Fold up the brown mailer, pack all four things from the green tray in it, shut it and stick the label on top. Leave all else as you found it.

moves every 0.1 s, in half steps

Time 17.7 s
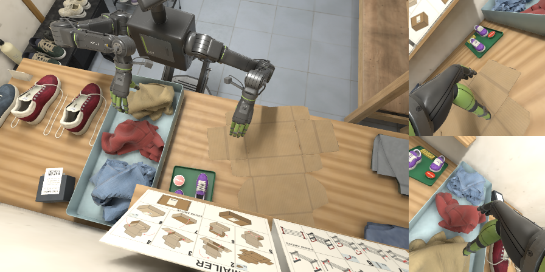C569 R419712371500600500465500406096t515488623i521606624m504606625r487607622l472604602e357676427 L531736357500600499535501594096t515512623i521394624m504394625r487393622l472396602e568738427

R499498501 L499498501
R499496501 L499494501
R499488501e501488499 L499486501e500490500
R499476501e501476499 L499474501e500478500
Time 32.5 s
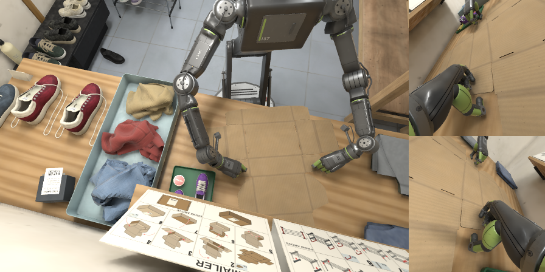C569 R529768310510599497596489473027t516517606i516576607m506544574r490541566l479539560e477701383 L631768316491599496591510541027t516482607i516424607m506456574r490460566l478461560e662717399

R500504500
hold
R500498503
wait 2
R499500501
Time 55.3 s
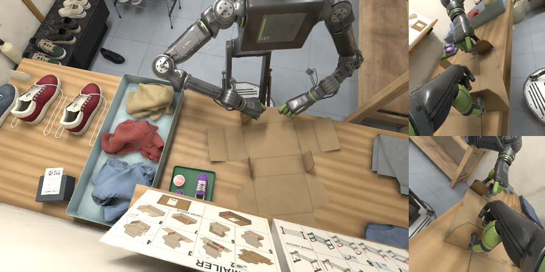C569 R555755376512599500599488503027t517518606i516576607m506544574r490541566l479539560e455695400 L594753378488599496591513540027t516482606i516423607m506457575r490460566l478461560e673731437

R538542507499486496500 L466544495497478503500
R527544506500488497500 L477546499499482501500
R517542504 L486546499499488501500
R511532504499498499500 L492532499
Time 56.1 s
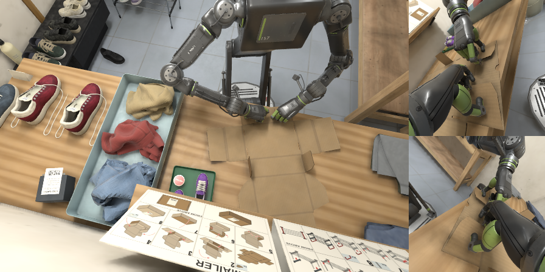C569 R560766377514599501598486511027t516517606i516576607m506544574r490541566l479539560e462703396 L588764377488599493586514549027t516482606i516423607m506457575r490460566l478461560e666737443

R493452501 L508450501
R483428499500504500500t500499500 L515428502500504500500t500501500e514486474
R473416500501506501500 L525414504501508499500e523478466
R456416499500510503500 L542414508501514499500e539464466
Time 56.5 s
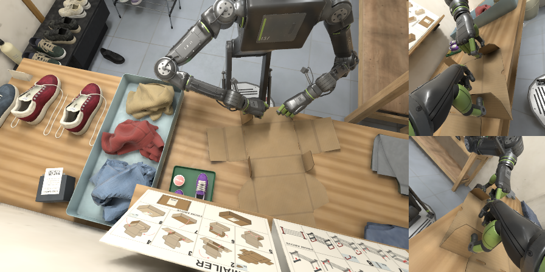C569 R556750377514599501599486507028t516517607i516576607m506544574r490541566l479539560e457696398 L593748378488599494588514546028t517483607i516423607m506457575r490460566l478461560e669734438

R445424495500512503500t501500500 L556424509501516499500t499500500e551456476
R439444495501510501500 L562442512501516499500
R442464495501506501500t500501500 L557462511501512499500
R463480498 L537480505
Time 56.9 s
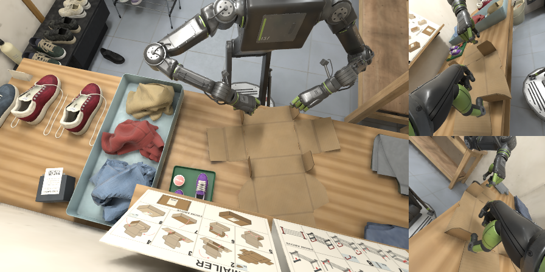C569 R543740375512599500599488500028t516517607i516576607m506544574r490541566l479539560e448687407 L605738380489599495592512537028t516483607i516423607m506457575r490460566l478461560e680725436

R489492499500502500500
hold
hold
hold
hold
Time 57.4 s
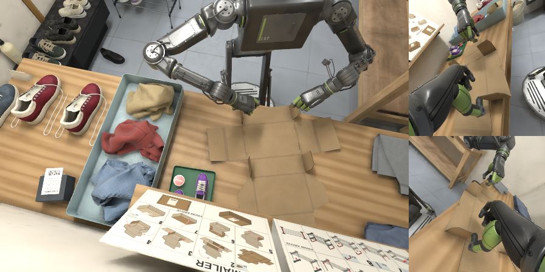C569 R543740375512599500599488500027t516518607i516576607m506544574r490541566l479539560e447686408 L606737380489599496592512537028t516483607i516423607m506457575r490460566l478461560e681724437

R500500503
hold
R501500501
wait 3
R500498503 Lt501501501i500498501
Lt502509509i499488505m499496512r499499504l501501501
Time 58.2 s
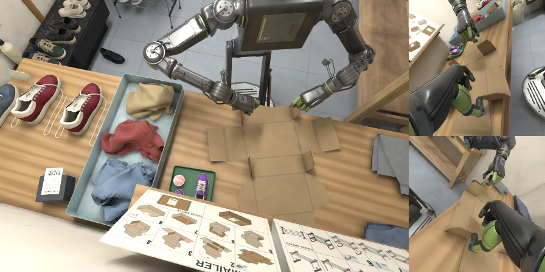C569 R543740375512599500599488500027t516518607i516576607m506544574r490541566l479539560e447686408 L606737380489599496592512537029t516484607i516422608m506457575r490460566l479461560e681724437

Lt502525513i501466506m498473534r498493527l501500516
Lt500539507i503457501m498435538r496457548l497480540
Lt498542492i506462494m499422519r498423537l492438538
Lt496529488m500443501r499420511l489417508
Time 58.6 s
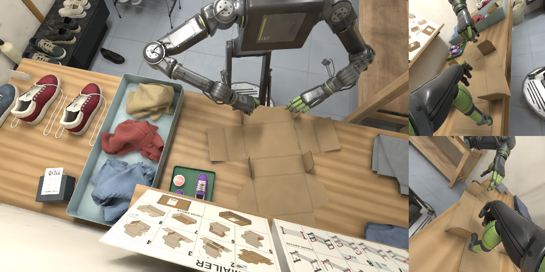C569 R543740375512599500599488500027t516518607i516576607m506544574r490541566l479539560e447686408 L606738380489599496592512537096t517526615i520375609m504387615r488403616l473422606e681724437

Lt498514490r499455494l493435483
Lm500490496r501485494l499474484
Lt501502497i500499500r500492495l501492492
Rt501499501i500501503m500500501 Li500499500m500496498l501497496
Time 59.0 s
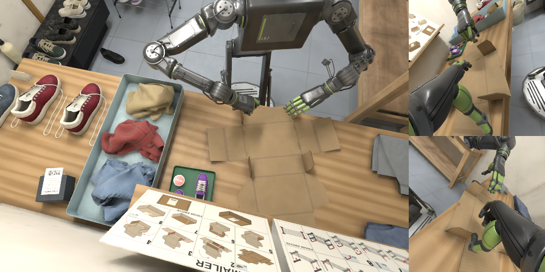C569 R543740375512599500599488500027t516518607i516576607m506544574r490541566l479539560e447686408 L606737380489599496592512537096t515536607i521371607m504371609r488374607l469377587e681724437

Rt502495508i500507511m500501512r500500503 Lt500501499
Rt502486515i501518516m499511532r499501525l501497513
Rt499477515i503523513m498539546r497526551l499509538
Rt496476508i504517507m498559537r495552551l493541547
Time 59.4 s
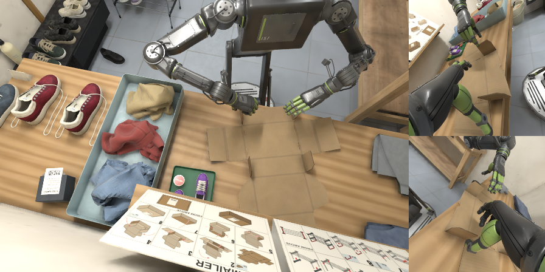C569 R543740375512599500599488500056t518504622i517595624m505555608r489542594l480536577e447686408 L606737380489599496592512537096t515536606i521370607m504370608r488369604l470376585e681724437

Rt499485502m499551518r498563528l491562529
Rt499495500i502503500m500525503l494551506
Rt500498499i501503499m500509499r502519498l499525495
Rr501507498l501510495
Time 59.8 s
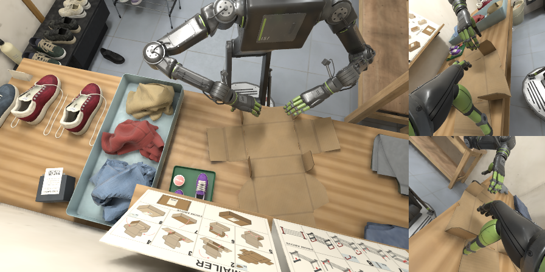C569 R543740375512599500599488500096t515489623i521605624m504605626r487605622l472599605e447686408 L606737380489599496592512537096t515536606i521370607m504370608r488369604l470376585e681724437

R500498506498500504500t500512501i501486501m500490499r500490499l501491504 L488498489500502497500
R496496511496498511500t500516501i500484501 L468498467500506494500
R493496514496498517500t500516501i500486501m500489500r500488500l500488503 L448500442503508492500
R492496518494500521500t500512500i500489500m500488500r500488500l500489501e507488486 L435504427505508490500
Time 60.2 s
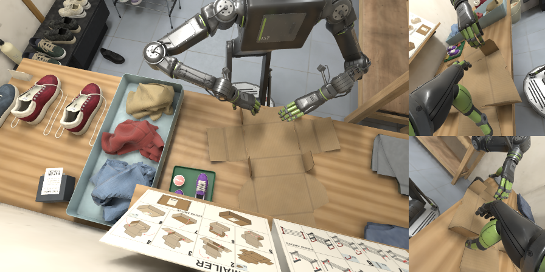C569 R542740377503600498600497501071t515505624i521589626m504593625r487593622l473585610e448686407 L598738371493600498594507533096t515536606i521370607m504370608r488369604l470376585e674726425

R492496518494500521500t500513500i500489500m500488500r500488500e505484485 L430510421504510489500
R493496517495500518500t500506500i500490500m500488500r500488500e507492486 L433516421502510490500
R496498514498500513500t500504500i500495500m500495500r500495500l500501499 L445538431501510492500
R499502508t500503500i500497500m500495500r500495500l500500499 L461570449500508494500
